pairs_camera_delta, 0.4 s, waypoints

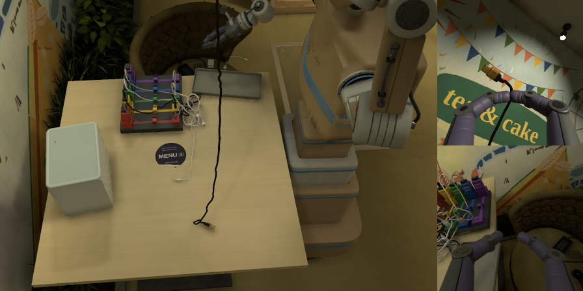R -44 -377 1510, -84 37 40, 7 -66 75, 22, tips 0 -20 146, 0 19 147. L 7 -292 479, -87 -24 -42, 23 -97 8, 0, tips 0 6 131, 0 -6 132. Base. Camera 1124, 1 -57 -82

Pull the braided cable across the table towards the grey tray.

R: position x=+0 y=+0 z=+0 grip=+1 thumb thumb_x=+0 thumb_y=-1 thumb_z=+0 index index_x=+0 index_y=+0 index_z=+0 | L: position x=+26 y=-50 z=-60 rotation rx=+8.0 ry=-5.0 rz=+11.0 grip=+1 thumb thumb_x=+0 thumb_y=-24 thumb_z=-22 index index_x=+0 index_y=+34 index_z=-34 | base forward=+0 left=+0 turn_left=+0.0
